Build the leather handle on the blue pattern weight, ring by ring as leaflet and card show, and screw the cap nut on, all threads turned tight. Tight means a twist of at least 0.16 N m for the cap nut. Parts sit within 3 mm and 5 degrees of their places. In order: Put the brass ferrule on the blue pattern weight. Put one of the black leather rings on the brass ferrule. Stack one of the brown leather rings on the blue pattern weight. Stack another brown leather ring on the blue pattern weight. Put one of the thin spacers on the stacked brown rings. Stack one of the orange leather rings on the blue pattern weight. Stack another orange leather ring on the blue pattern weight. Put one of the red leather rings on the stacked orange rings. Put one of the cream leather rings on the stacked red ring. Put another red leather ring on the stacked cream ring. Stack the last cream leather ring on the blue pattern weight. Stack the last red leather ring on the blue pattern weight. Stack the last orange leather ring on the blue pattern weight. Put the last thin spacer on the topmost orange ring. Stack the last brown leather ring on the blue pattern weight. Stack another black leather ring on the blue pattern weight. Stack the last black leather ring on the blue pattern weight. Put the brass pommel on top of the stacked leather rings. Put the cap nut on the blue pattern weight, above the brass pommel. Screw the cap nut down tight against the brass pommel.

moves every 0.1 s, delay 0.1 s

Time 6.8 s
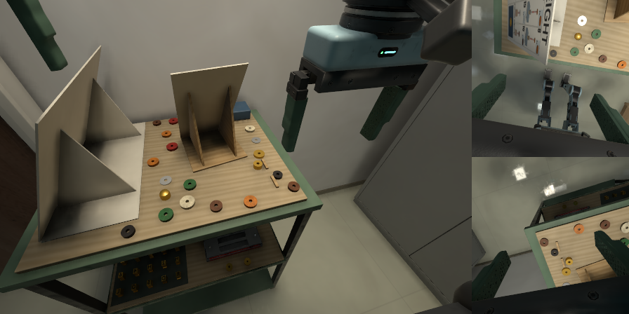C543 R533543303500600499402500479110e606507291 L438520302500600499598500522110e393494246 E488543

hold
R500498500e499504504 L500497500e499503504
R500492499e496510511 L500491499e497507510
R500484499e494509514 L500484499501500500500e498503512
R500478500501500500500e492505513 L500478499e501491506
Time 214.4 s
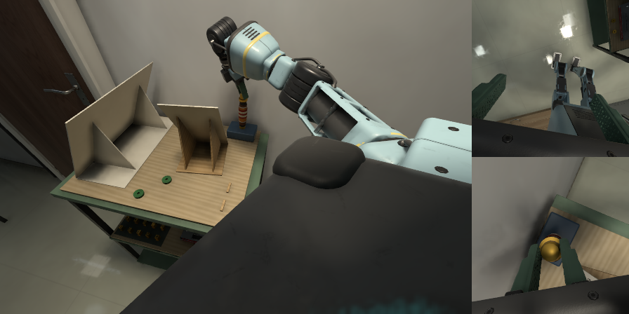C546 R508591418532594513538500407032e540552354 L423547222500600499569500572110e391512155 E454546

R500500500
hold
R500500501500496500500
R499500501500475500500
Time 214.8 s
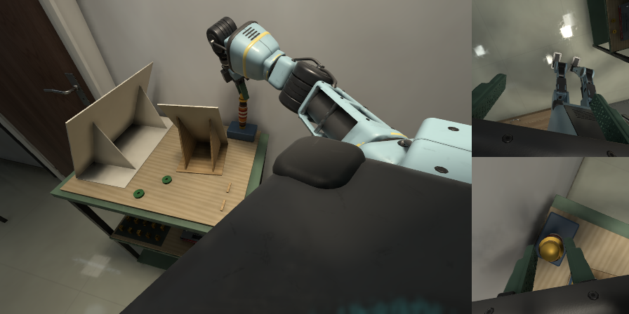C546 R508591418532594514540500408036e541552354 L423547222500600499569500572110e391512155 E454546

R499500501500453500500
R500500501500443500500
R500500501500442500500
R498500501500443500500
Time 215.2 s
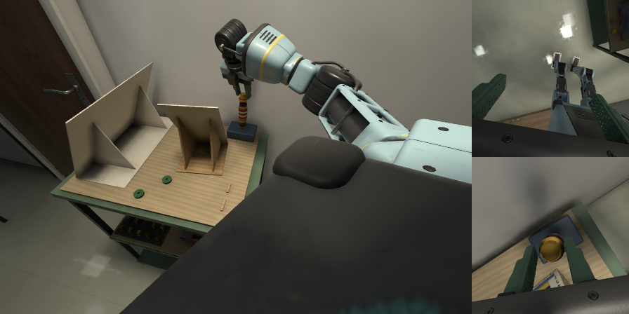C546 R508591419510594533597499474036e559555354 L423547222500600499569500572110e390512155 E454546

R497500500500444500500
R498499500500446500500
R499499500500449500500
R499500499499452500500
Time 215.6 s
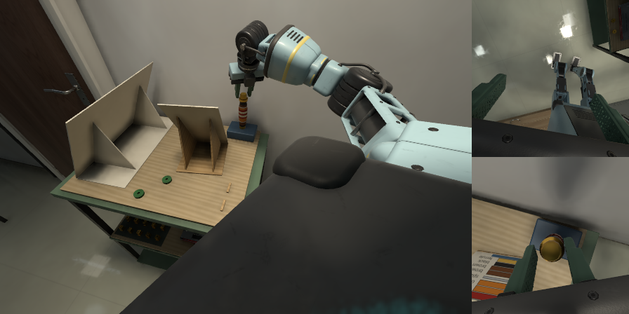C546 R507591419486594531590499543036e571554351 L423547222500600499569500572110e391512155 E454546

R499501499499454500500
R499500500500457500481
R499500500501472501500
R500499500500489501500
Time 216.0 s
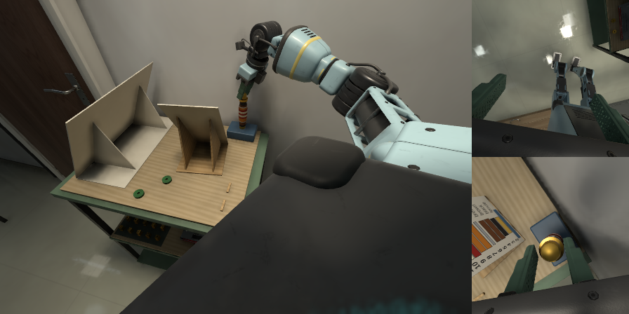C546 R506591418471594518552500586025e571554351 L423547222500600499569500572110e391512155 E454546

R500500500500498500500
R500500500500502500500
R501500500500518500500e505496499
R501500501500535500500
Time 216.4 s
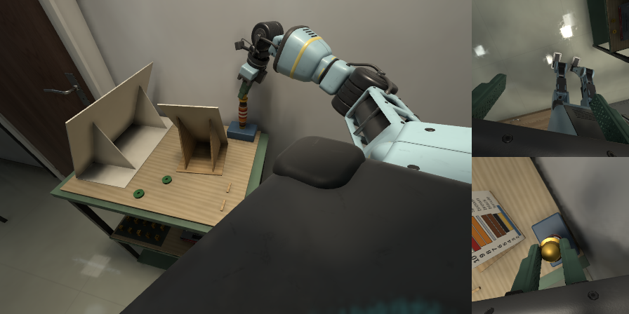C546 R506591419472594520559500581025e572554351 L423547222500600499569500572110e391512155 E454546

R501500501500544500500
R501500500500547500500
R501500500499548500500
R501500500499551500500
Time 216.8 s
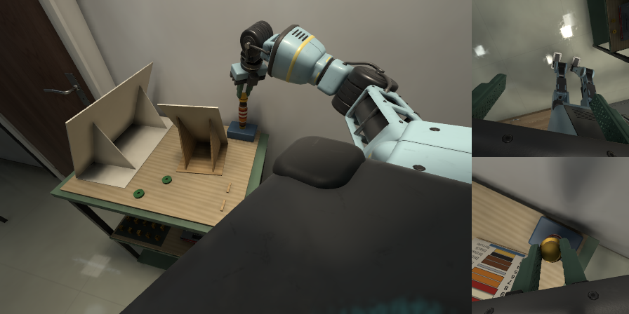C546 R507591419492594533597500524025e569554352 L423547222500600499569500572110e391512155 E454546

R502500499500555501500
R502500499500557501500
R501500499499558501500
R501500498500559501500
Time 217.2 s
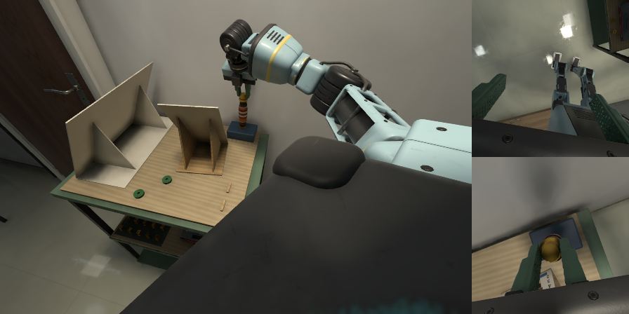C546 R508591419523594526575500434025e554554354 L423547222500600499569500572110e391512155 E454546

R500500498500557500500
R500500498500539500500
hold
hold
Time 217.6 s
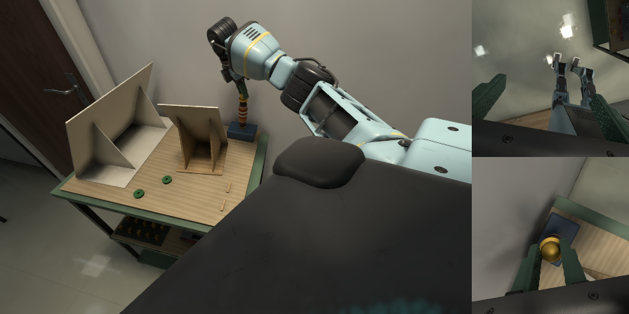C546 R508591418532594513538500408025e540552354 L423547222500600499569500572110e391512155 E454546

R499500499500500501511
hold
hold
hold
